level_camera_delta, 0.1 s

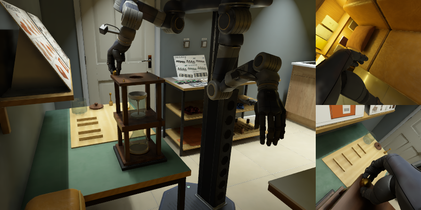R -178 164 945, 0 100 0, -63 0 78, 17, tips 15 31 124, 24 63 125, 6 63 126, -10 43 56, -22 42 51. L 332 310 654, 0 100 0, 21 0 98, 96, tips 15 12 123, 21 -106 124, 4 -106 125, -13 -107 122, -28 -104 102. Base. Camera 547, 0 32 95, 100 0 0

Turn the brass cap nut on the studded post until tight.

R500500499499499500485t502516495i499492498m500490496r500500500l500500500 L500500500 B500500500
